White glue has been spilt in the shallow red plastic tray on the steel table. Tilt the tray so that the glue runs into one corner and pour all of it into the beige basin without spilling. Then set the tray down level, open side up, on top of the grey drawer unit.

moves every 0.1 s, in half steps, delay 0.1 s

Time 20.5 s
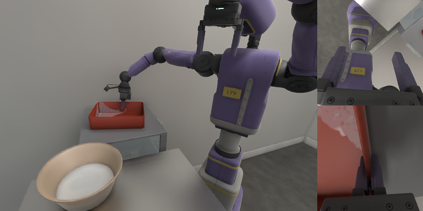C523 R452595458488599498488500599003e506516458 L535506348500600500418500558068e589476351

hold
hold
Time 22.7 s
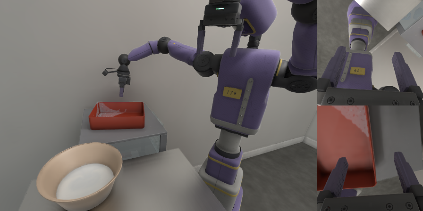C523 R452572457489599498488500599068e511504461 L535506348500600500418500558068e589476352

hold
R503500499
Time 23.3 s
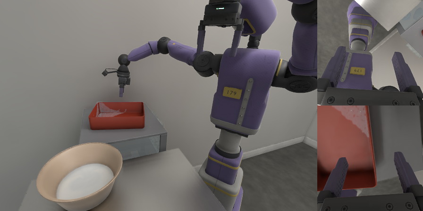C523 R452573457488599498488500599068e511505461 L535506348500600500418500558068e589476351

hold
hold
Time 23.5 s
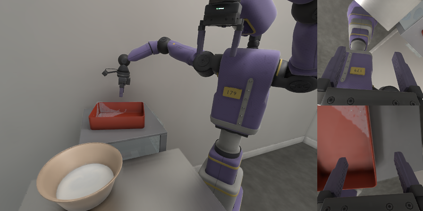C523 R452573457488599498488500599068e511505461 L535506348500600500418500558068e589476351

hold
R504498501
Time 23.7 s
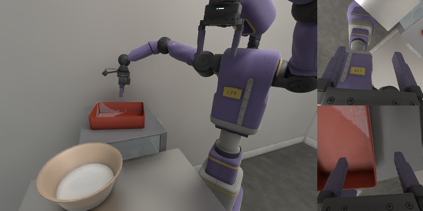C523 R452573457488599498488500599068e511505461 L535506348500600500418500558068e589476352

hold
hold
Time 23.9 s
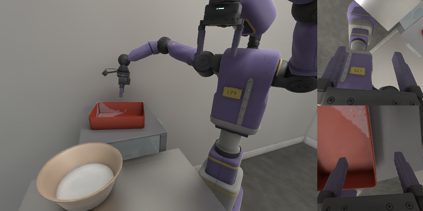C523 R452573457488599498488500599068e511505461 L535506348500600500418500558068e589476351

hold
hold
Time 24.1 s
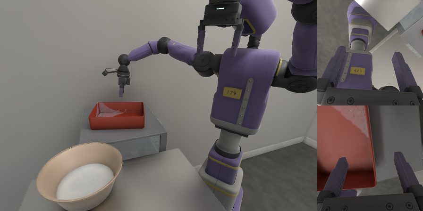C523 R452573457488599498488500599068e511505461 L535506348500600500418500558068e589476351

hold
hold
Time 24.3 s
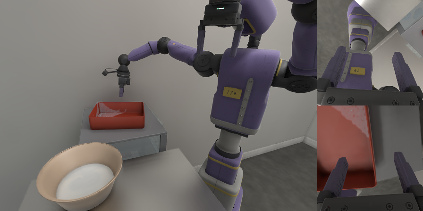C523 R452573457488599498488500599068e511505461 L535506348500600500418500558068e589476351

hold
hold
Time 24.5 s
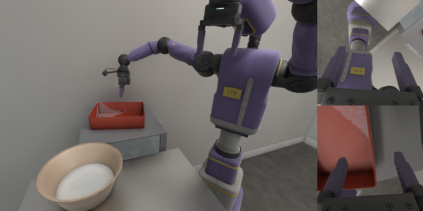C523 R452573457488599498488500599068e511505461 L535506348500600500418500558068e589476351

done
